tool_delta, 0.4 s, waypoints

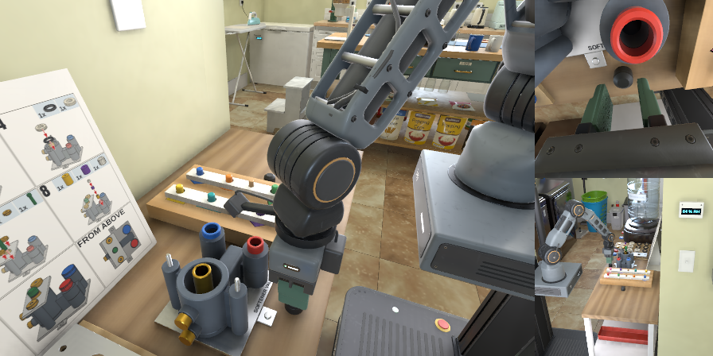R 48 327 246, 0 100 0, 36 -1 93, 35. Base. Camera 380, 1 54 84, 100 -2 0

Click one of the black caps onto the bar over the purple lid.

R500500536 B500500500
